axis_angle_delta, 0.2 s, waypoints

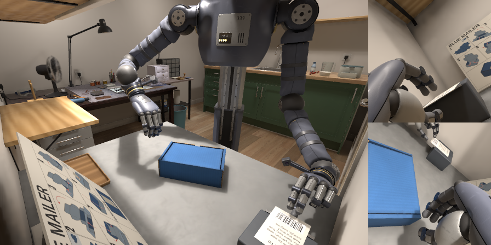R 409 -216 157, 4 8 -100, 45 89 9, 15, tips 15 32 125, 21 62 126, 4 62 125, -12 63 122, -27 65 110. L 544 225 80, 78 -41 -47, -42 22 -88, 30, tips 15 -24 124, 24 -69 126, 6 -69 125, -10 -40 66, -21 -39 59. Base. Camera 932 77 440, -87 -30 -39, -32 95 0

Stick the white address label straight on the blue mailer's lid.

right position: 0.0 0.0 0.0; gripper: 1.5; thumb: 0.0 0.0 0.0; index: 0.0 0.0 0.0; middle: 0.0 0.0 0.0; ring: 0.0 0.0 0.0; little: 0.0 0.0 0.0
left position: 1.1 -0.6 -0.3; rotation: 0.02 -0.01 1.00 0.5; gripper: 3.0; thumb: 0.0 0.1 0.0; index: 0.0 0.0 0.0; middle: 0.0 0.0 0.0; ring: 0.0 0.0 0.0; little: 0.0 0.0 0.0
base: 0.0 0.0 0.0
